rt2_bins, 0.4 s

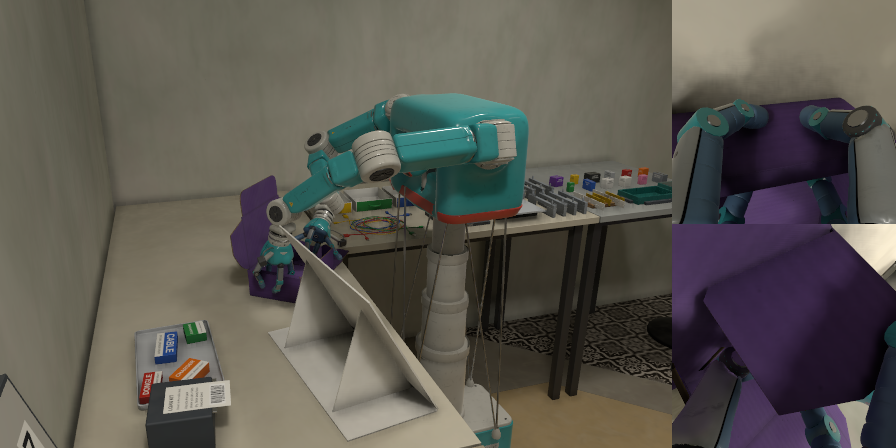R 433 -48 860, 54 64 -55, 35 42 84, 0, tips 0 -7 123, 98 0 107, 0 4 122, -89 0 112. L 569 100 861, 16 -14 -98, 98 11 15, 35, tips 0 25 123, 24 0 123, 0 -24 122, -21 0 122. Base. Camera 837 1508 1538, -28 -90 -34, -95 31 -1

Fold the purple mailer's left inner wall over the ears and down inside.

0 128 128 128 128 128 128 255 128 127 128 128 128 128 128 129 128 128 128 128 128 128 128 128 128 128 185 128 129 129 130 129 129 128 125 129 126 128 128 128 128 128
